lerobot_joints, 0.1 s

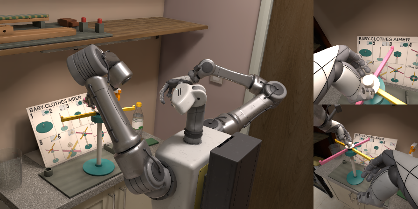R joints 89 129 -62 132 -40 55 -149, 332 -256 365, -6 58 -81, 99 10 0, 34, tips 15 26 134, 25 76 135, 7 76 136, -11 43 71. L joints 145 41 -112 98 -77 61 -62, 561 -56 334, 19 -35 -92, -86 -51 1, 38, tips 14 -24 134, 26 -77 135, 7 -78 135, -11 -44 70. Torso joints 636. Base. Camera -482 1005 922, 53 -77 -36, -80 -59 8
{"right_j1.pos": 89.3, "right_j2.pos": 129.1, "right_j3.pos": -61.8, "right_j4.pos": 132.0, "right_j5.pos": -40.3, "right_j6.pos": 54.7, "right_j7.pos": -148.7, "right_grip.pos": 32, "right_thumb_x.pos": 14.5, "right_thumb_y.pos": 25.9, "right_thumb_z.pos": 134.0, "right_index_x.pos": 25.3, "right_index_y.pos": 75.5, "right_index_z.pos": 135.4, "right_middle_x.pos": 7.3, "right_middle_y.pos": 76.0, "right_middle_z.pos": 135.8, "right_ring_x.pos": -11.1, "right_ring_y.pos": 43.4, "right_ring_z.pos": 71.4, "left_j1.pos": 144.9, "left_j2.pos": 41.1, "left_j3.pos": -112.0, "left_j4.pos": 97.9, "left_j5.pos": -77.1, "left_j6.pos": 61.3, "left_j7.pos": -61.5, "left_grip.pos": 36, "left_thumb_x.pos": 14.2, "left_thumb_y.pos": -23.9, "left_thumb_z.pos": 134.3, "left_index_x.pos": 26.1, "left_index_y.pos": -77.5, "left_index_z.pos": 135.2, "left_middle_x.pos": 6.9, "left_middle_y.pos": -78.0, "left_middle_z.pos": 135.4, "left_ring_x.pos": -10.7, "left_ring_y.pos": -43.8, "left_ring_z.pos": 70.3, "t1.pos": 636.1, "forward.pos": 0.0, "left.pos": 0.0, "turn_left.pos": 0.0}

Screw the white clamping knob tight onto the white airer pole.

{"right_j1.pos": 89.3, "right_j2.pos": 129.2, "right_j3.pos": -61.9, "right_j4.pos": 132.1, "right_j5.pos": -40.4, "right_j6.pos": 54.6, "right_j7.pos": -148.6, "right_grip.pos": 33, "right_thumb_x.pos": 14.3, "right_thumb_y.pos": 25.1, "right_thumb_z.pos": 134.2, "right_index_x.pos": 25.3, "right_index_y.pos": 75.6, "right_index_z.pos": 136.0, "right_middle_x.pos": 7.2, "right_middle_y.pos": 76.2, "right_middle_z.pos": 135.8, "right_ring_x.pos": -11.1, "right_ring_y.pos": 43.4, "right_ring_z.pos": 71.5, "left_j1.pos": 149.0, "left_j2.pos": 29.6, "left_j3.pos": -116.8, "left_j4.pos": 88.9, "left_j5.pos": -68.4, "left_j6.pos": 76.4, "left_j7.pos": -43.5, "left_grip.pos": 36, "left_thumb_x.pos": 14.0, "left_thumb_y.pos": -24.0, "left_thumb_z.pos": 134.3, "left_index_x.pos": 26.1, "left_index_y.pos": -77.5, "left_index_z.pos": 135.2, "left_middle_x.pos": 6.9, "left_middle_y.pos": -76.9, "left_middle_z.pos": 135.3, "left_ring_x.pos": -10.7, "left_ring_y.pos": -43.8, "left_ring_z.pos": 70.8, "t1.pos": 636.5, "forward.pos": -0.1, "left.pos": -0.1, "turn_left.pos": 0.0}
